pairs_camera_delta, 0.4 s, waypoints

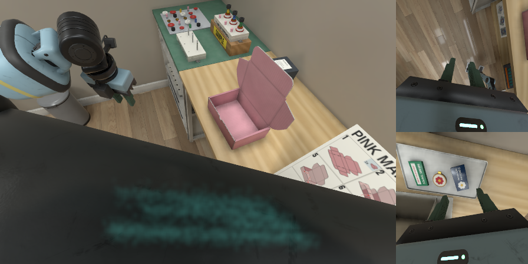R 704 341 307, 0 52 85, 67 63 -39, 66. L -223 -98 509, -1 36 93, 97 24 -9, 32. Base. Head 16 58. Camera 612, 0 -53 -85

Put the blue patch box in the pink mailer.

R: position x=+0 y=+35 z=+57 rotation rx=+0.0 ry=+0.2 rz=-0.1 | L: position x=+0 y=+0 z=+0 | base forward=+0 left=+0 turn_left=+0.0
